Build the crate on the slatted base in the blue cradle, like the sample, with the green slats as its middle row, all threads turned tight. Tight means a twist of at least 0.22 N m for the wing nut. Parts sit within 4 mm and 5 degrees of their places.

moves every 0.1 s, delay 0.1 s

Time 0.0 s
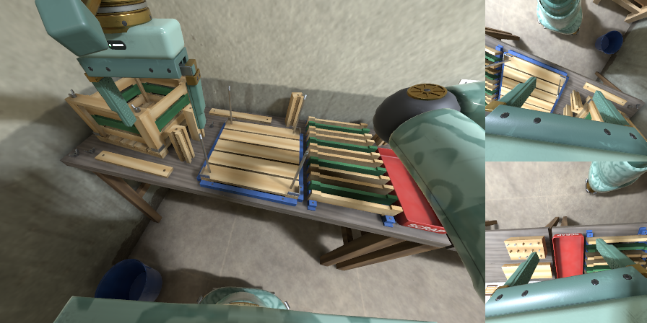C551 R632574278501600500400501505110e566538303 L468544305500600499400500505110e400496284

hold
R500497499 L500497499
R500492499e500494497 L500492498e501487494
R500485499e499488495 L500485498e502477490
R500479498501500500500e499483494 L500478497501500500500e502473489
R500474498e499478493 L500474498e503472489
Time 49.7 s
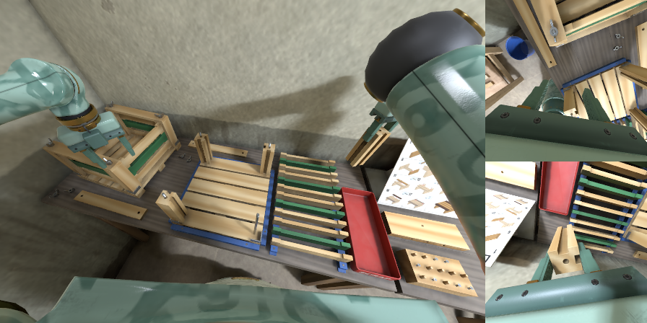C551 R608589348501600500403501477044e552519303 L410592326499600499579501561066e369538267

R501499498
R505501495498498499500
R511503488493496497500e502511503
R517504480488493495500e502521505
R521504474483492492500e500528505
R522502472478491488500e499535505
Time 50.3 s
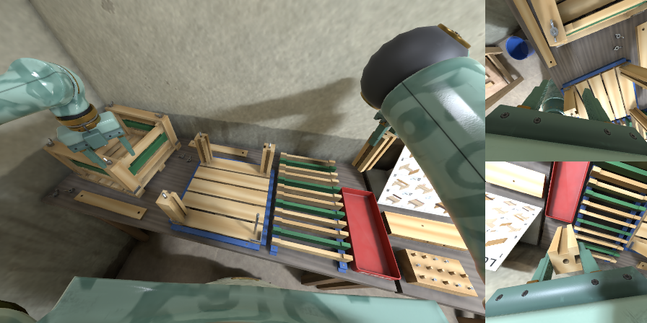C551 R613590341507599487405503470044e552526305 L410592326499600499579501561066e369538267

R520499472473491484500e497542503
R516496473468492481500e497548500
R510493476465493477500e499554498
R503493481462494474500e502556493
R495496486462494473500e505553490
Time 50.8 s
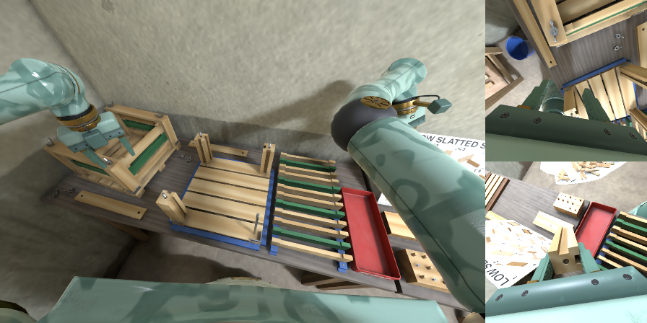C551 R621588327543567439413512451044e551553304 L410592326499600499579501561066e369538267

R487501491467493475500e504548488
R481507495472492477500e502544484
R478512497477491480500e500539483
R480514497485492486500e497530485
R484513497490494491500e496521488
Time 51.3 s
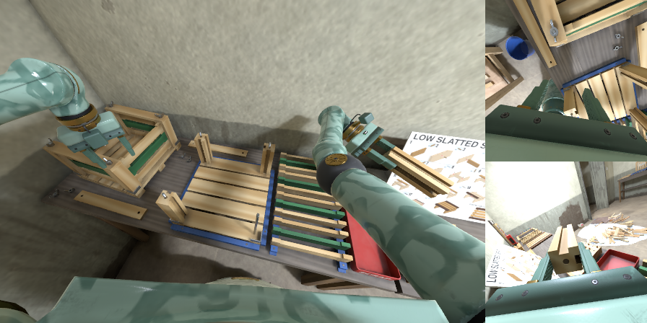C551 R612592324569504428428515432044e551576296 L410592326499600499579501561066e369538267

R490509498494496495500e497513492
R496504499498498497500e499506496
R499501499500499499500
hold
hold
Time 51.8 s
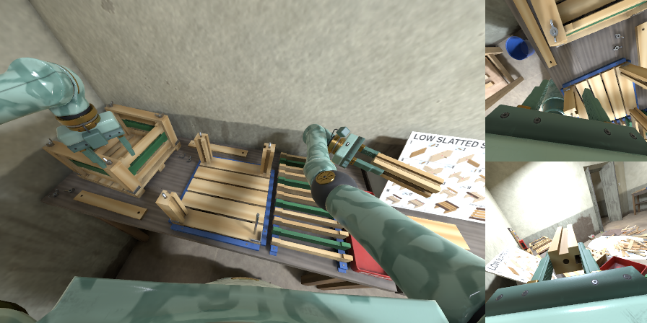C551 R608595324573494432433515427044e550579293 L410592326499600499579501561066e369538267

hold
R504493499499501497500
R509485498497501493500
R516473497495501487500
R521461496494501481500
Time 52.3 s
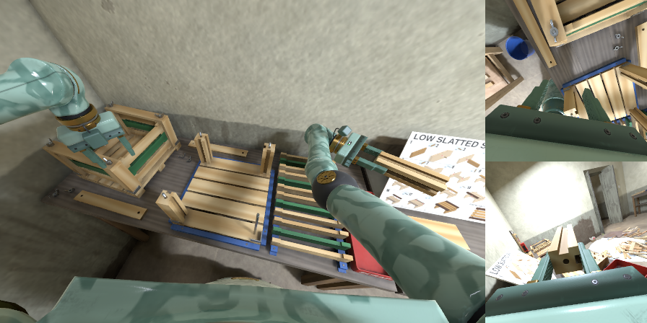C551 R611591323572487431434518427044e553580293 L410592326499600499579501561066e369538267

R520452495492502477500
R515447495490503474500
R507448496490504474500
R500450497491504474500
R492454498491504473500
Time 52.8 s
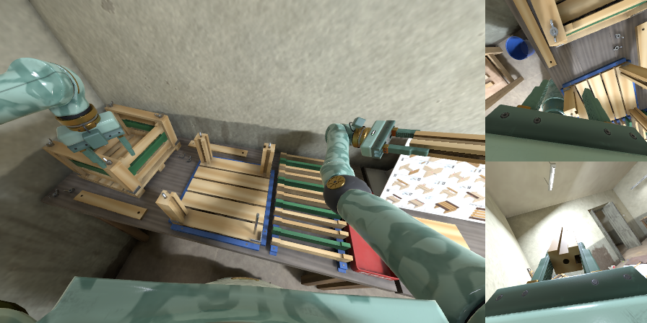C551 R618564321552447433442535427044e561583292 L410592326499600499579501561066e369538267

R486459499491505473500
R481463500491505474500
R476468500492505474500
R470474501493505473500
R467481501493505474500
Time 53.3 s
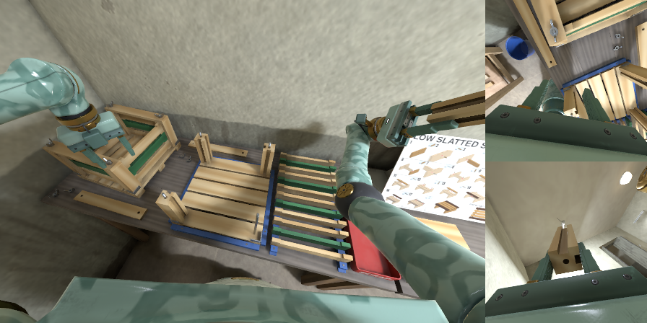C551 R607544321511420441456549425044e568586289 L410592326499600499579501561066e369538267

R464488501494505473500
R461495501495505473500
R460503501495505473500
R459510500495504473500e527510483
R459518498497503472500e536508479
